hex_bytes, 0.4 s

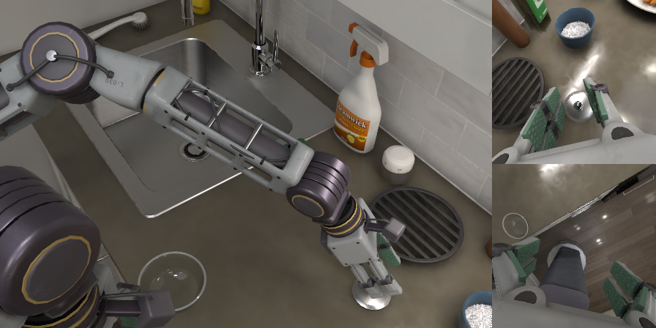R -145 509 198, 0 100 0, -19 0 -98, 112. L 222 761 468, 53 84 -10, -16 -2 -99, 44. Camera 1737, 0 73 69, 100 0 0

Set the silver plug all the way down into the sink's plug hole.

8047FE8028008008000027697EE8E38008008009AF
